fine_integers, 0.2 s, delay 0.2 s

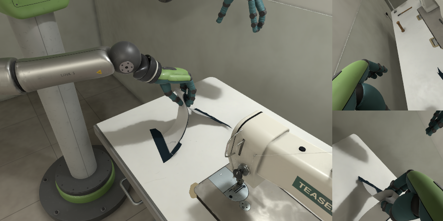R 608 60 867, 29 13 -95, 31 92 23, 0, tips 16 43 123, 22 55 125, 4 54 125, -12 50 122, -28 52 109. L 640 294 1031, 0 0 -100, -100 0 0, 96, tips 15 12 123, 21 -106 124, 4 -106 125, -13 -107 122, -28 -104 102. Camera 903 -406 1279, -47 62 -63, 80 60 0
60754,5973,86665,4928,28167,2687,0,1564,4307,12267,2174,5537,12536,408,5417,12527,-1235,4971,12172,-2800,5196,10926,63970,29419,103142,22211,-22204,4,9600,1501,1195,12310,2112,-10563,12425,394,-10616,12531,-1257,-10692,12153,-2815,-10437,10222

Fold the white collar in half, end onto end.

60426,10772,92488,3707,26778,6063,0,1571,4707,12172,2092,5037,12337,419,5106,12423,-1234,4938,12170,-2800,5096,10926,63975,29408,103149,22216,-22209,-2,9600,1500,1194,12310,2112,-10562,12425,394,-10616,12531,-1257,-10692,12153,-2815,-10436,10223
